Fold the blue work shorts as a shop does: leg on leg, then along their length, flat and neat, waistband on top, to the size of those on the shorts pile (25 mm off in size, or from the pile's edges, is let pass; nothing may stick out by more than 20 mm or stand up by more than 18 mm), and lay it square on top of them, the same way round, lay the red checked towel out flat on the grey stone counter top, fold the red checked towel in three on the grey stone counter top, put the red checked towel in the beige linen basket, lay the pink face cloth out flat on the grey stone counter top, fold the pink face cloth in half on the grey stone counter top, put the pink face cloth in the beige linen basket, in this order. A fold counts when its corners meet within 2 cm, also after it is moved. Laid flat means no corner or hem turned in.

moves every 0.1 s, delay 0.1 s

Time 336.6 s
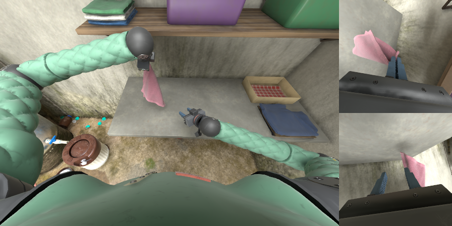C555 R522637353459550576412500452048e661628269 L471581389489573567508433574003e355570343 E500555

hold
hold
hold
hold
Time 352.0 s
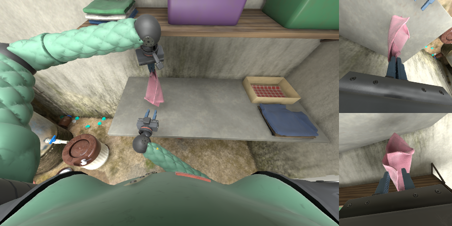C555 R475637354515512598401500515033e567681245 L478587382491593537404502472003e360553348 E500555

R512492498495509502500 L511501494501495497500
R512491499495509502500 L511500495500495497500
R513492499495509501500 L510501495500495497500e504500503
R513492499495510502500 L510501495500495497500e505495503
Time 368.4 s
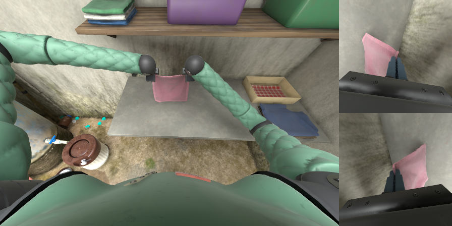C555 R530614407502574567498567426003e625634315 L475614409502574567502433574003e356539345 E500555

hold
hold
hold
hold
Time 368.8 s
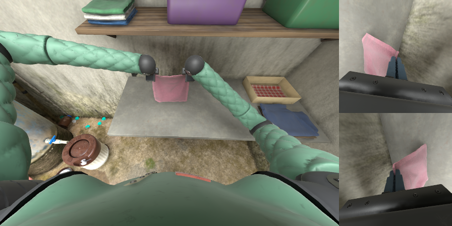C555 R530614407502574567498567426003e625634315 L475614409502574567502433574003e356539345 E500555

hold
hold
hold
hold
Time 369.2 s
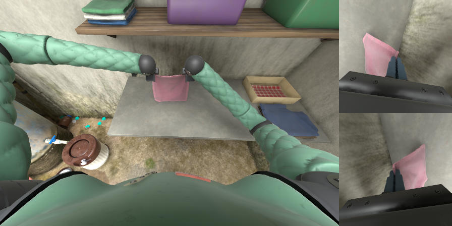C555 R530614407502574567498567426003e625634315 L475614409502574567502433574003e356539345 E500555

hold
hold
hold
hold
R500502497 L500502496
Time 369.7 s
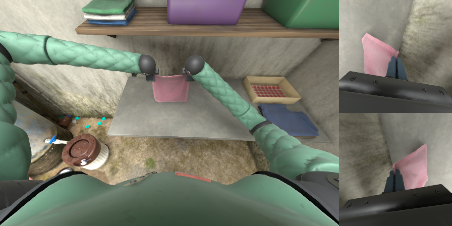C555 R530614407502574567498567426003e625634315 L475614409502574567502433574003e356539345 E500555

R500506494 L501506492500501500500
R500509490 L501509489
R501511487 L500510486
R501512485 L500512484501500500500
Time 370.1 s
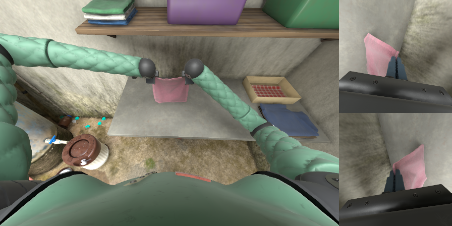C555 R530617404502574567498567426003e625635313 L475618406502574567503433574003e355541345 E500555

R500511485501500500500 L500511484
R500510484 L500511484
R500510484 L500510483501500500500e502508502
R500511483501500500500e502509487 L500511483e502508502
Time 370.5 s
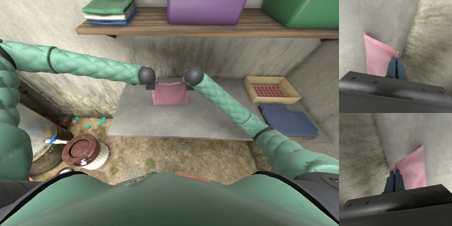C555 R530623398502574567498567426003e628638308 L475623399503574567502432574003e355545344 E500555

R500510484502500500500 L501510484501500501500e502509502
R501512484 L501511483502500501500
R501510485502500500500 L500510484502500500500
R500510485 L500511485502500500500
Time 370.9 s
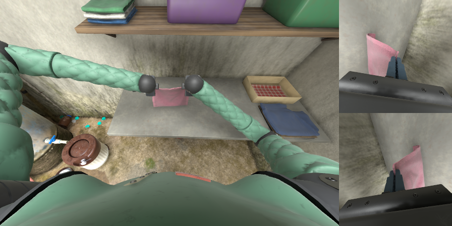C555 R530627391502572569498569428003e629641302 L475627393502572569503431572003e355548344 E500555

R500511485502500499500 L500511485503500500500
R500512484503500499500 L500512484
R500512484503500500500 L500512484502501500500e501510500
R500511485 L500512485502501500500e503508501
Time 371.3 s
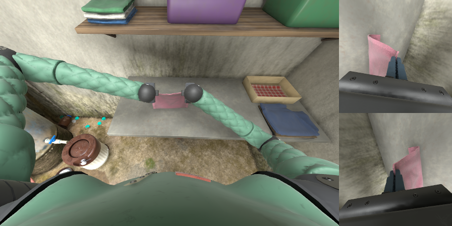C555 R530632386503570571498571430003e632643296 L474632387502570571502429570003e354553344 E500555

R500512485502499500500 L500511485502500500500e504511501
R500512485 L500512485502500500500
R500511485502500500500 L500512484503500500500
R500511485503500500500 L500512485
